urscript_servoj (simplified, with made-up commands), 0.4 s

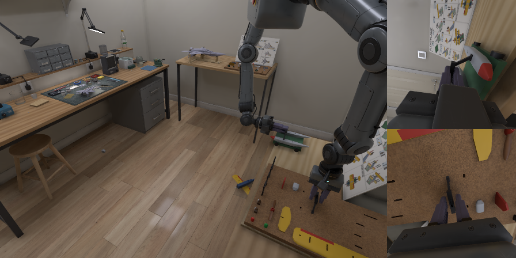R joints 38 71 -115 91 -15 -16 38, 171 -473 886, 0 0 -100, -90 44 0, 22. L joints -20 -9 -26 32 -9 73 -115, 168 -40 905, 91 -41 2, 1 -1 -100, 9. Torso joints 717. Base. Camera -252 -1047 1534, -6 84 -55, 100 8 1
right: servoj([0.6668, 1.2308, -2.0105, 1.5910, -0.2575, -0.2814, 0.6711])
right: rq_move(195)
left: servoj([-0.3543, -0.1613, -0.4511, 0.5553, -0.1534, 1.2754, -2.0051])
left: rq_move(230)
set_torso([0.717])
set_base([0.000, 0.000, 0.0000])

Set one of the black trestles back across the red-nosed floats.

right: servoj([0.6628, 1.2250, -2.0099, 1.5837, -0.2542, -0.2801, 0.6723])
right: rq_move(255)
left: servoj([-0.3566, -0.1614, -0.4488, 0.5574, -0.1528, 1.2741, -2.0056])
left: rq_move(194)
